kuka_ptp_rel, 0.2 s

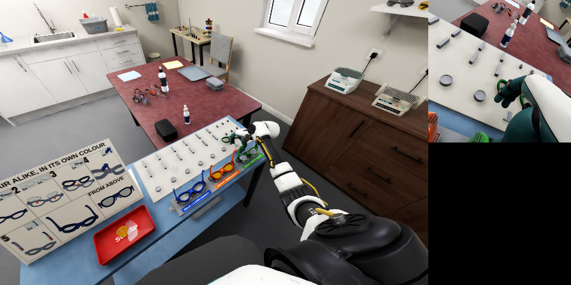R joints 21 29 79 49 -64 -16, 546 -368 65, 3 21 -98, 98 19 7, 54, tips 15 12 124, 24 81 126, 7 81 125, -10 40 66, -21 39 60. Torso joints 462. Base. Head -23 47. Camera 66 -37 714, 63 -26 -73, -39 -92 0

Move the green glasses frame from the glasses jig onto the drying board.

PTP_REL {A1 -5.00, A2 4.66, A3 3.96, A4 7.56, A5 -0.33, A6 -5.03}
GRIP(53.7)
